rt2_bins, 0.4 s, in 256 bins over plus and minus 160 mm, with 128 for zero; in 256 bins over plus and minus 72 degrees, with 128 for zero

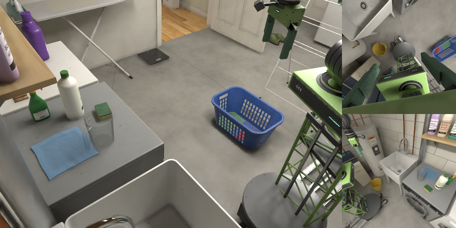R 395 -20 518, 0 0 -100, -6 -100 0, 104. Base. Camera 946 653 935, -22 -71 -66, -96 28 2

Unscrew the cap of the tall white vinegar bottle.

0 128 128 128 128 128 128 0 159 140 104
